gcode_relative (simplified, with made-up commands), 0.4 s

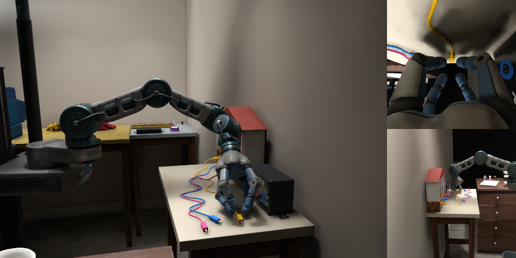R 687 -311 41, 1 -71 -70, 71 -49 50, 35, tips 0 -27 158, 27 0 158, 0 27 157, -27 0 157. Base. Camera 515 -1008 371, 7 98 -17, 100 -7 0

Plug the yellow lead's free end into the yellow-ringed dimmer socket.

G91 G1 X0.1 Y-0.6 Z-5.1 A0.0 B0.0 C0.0 S35.3
